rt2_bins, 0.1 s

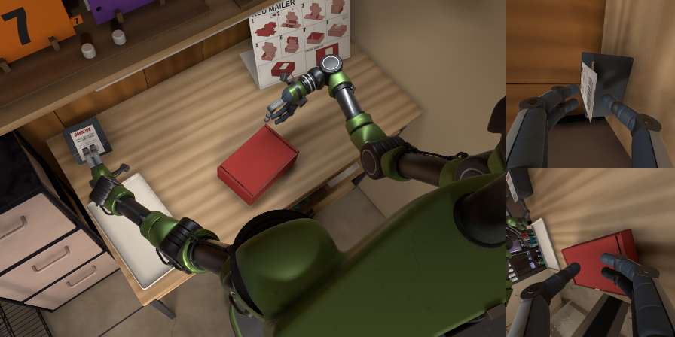R 607 -68 991, -8 61 -79, 11 -78 -61, 29, tips 0 -24 146, 12 23 147, -12 23 147. L 726 510 898, 96 13 -24, -23 -4 -97, 32, tips 0 24 146, 12 -25 147, -12 -25 147. Base. Camera 20 336 2094, 36 -23 -90, -38 -92 8

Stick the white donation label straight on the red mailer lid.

0 128 128 128 128 128 128 195 128 128 128 128 128 128 128 128 128 128 128 128 128 128 128 209 128 127 128 128 129 128 128 129 128 128 128 128
